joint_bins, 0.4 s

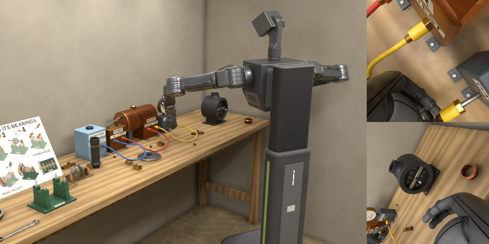R joints 48 82 -72 110 152 -32 34, 452 -220 230, -7 100 -3, 76 3 -64, 46, tips 13 10 105, 20 69 106, 6 69 105, -8 33 56, -18 33 50. L joints 73 52 -100 71 98 -49 141, 595 306 60, 50 -65 -57, 33 -47 82, 4, tips 13 -26 105, 21 -42 106, 6 -43 107, -8 -36 47, -18 -35 43. Torso joints 756. Base. Camera -1781 1326 838, 87 -40 -28, -41 -91 1

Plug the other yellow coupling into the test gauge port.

128 128 128 128 128 128 128 148 128 128 128 128 128 128 128 128 128 128 128 128 128 128 128 128 128 128 128 128 128 128 0 128 128 128 128 128 128 128 128 128 128 128 128 128 128 128 128 128 128 128
